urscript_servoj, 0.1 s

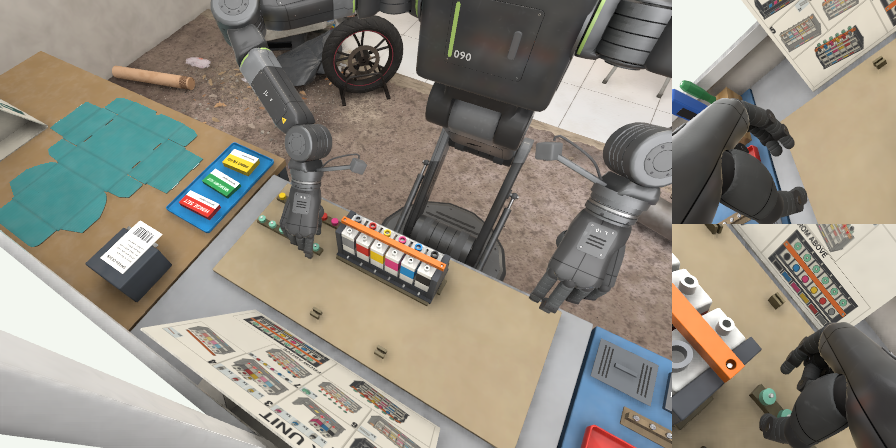R joints 90 49 -114 112 42 -47 69, 474 -168 53, 0 0 -100, 95 31 0, 29, tips 15 16 124, 15 77 126, 6 43 74, -10 40 66, -21 39 59. L joints 113 68 -112 130 62 -67 68, 421 257 204, 0 0 -100, -100 1 0, 40, tips 15 -19 124, 24 -74 125, 6 -74 125, -10 -41 66, -22 -39 59. Torso joints 323. Base. Camera 787 156 772, -44 -35 -83, -53 84 -8
servoj([1.5710, 0.8551, -1.9963, 1.9542, 0.7250, -0.8124, 1.1977]) # right
rq_move(178) # right
set_thumb([0.015, 0.016, 0.124]) # right
set_index([0.015, 0.077, 0.126]) # right
set_middle([0.006, 0.043, 0.074]) # right
set_ring([-0.010, 0.040, 0.066]) # right
set_little([-0.021, 0.039, 0.059]) # right
servoj([1.9788, 1.1953, -1.9513, 2.2632, 1.0749, -1.1708, 1.1809]) # left
rq_move(148) # left
set_thumb([0.015, -0.019, 0.124]) # left
set_index([0.024, -0.074, 0.125]) # left
set_middle([0.006, -0.074, 0.125]) # left
set_ring([-0.010, -0.041, 0.066]) # left
set_little([-0.022, -0.039, 0.059]) # left
set_torso([0.323])
set_base([0.000, 0.000, 0.0000])

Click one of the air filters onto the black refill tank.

servoj([1.5587, 0.8517, -1.9951, 1.9489, 0.7122, -0.8095, 1.2027]) # right
rq_move(190) # right
set_thumb([0.015, 0.021, 0.124]) # right
set_index([0.015, 0.072, 0.126]) # right
set_middle([0.006, 0.043, 0.073]) # right
set_little([-0.022, 0.039, 0.059]) # right
rq_move(149) # left
set_ring([-0.010, -0.041, 0.065]) # left
set_little([-0.021, -0.040, 0.060]) # left
